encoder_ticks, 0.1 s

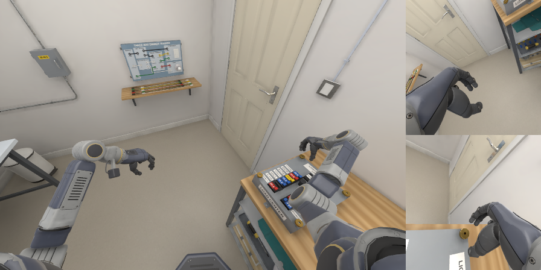R joints 39 52 14 51 12 -74 -41, 556 -582 102, 0 0 -100, 98 -18 0, 50, tips -1 6 123, 23 71 125, 6 72 125, -10 40 66, -21 39 59. L joints 65 44 -62 99 66 -86 -36, 470 238 139, 0 0 -100, -62 78 0, 35, tips 15 -22 125, 24 -72 125, 6 -72 125, -10 -41 66, -21 -39 59. Torso joints 655. Base. Head -3 43. Camera 115 -8 672, 73 -4 -68, -5 -100 0
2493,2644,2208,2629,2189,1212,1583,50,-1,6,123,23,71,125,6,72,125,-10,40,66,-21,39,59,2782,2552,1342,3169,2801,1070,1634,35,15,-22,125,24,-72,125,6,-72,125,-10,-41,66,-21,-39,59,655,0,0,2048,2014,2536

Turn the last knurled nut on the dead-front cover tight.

2494,2627,2210,2661,2193,1194,1581,36,14,21,124,23,71,125,6,72,125,-10,40,66,-21,39,59,2784,2551,1342,3172,2800,1069,1636,35,15,-21,125,24,-72,125,6,-72,126,-10,-41,65,-21,-39,59,655,1,0,2049,2015,2536
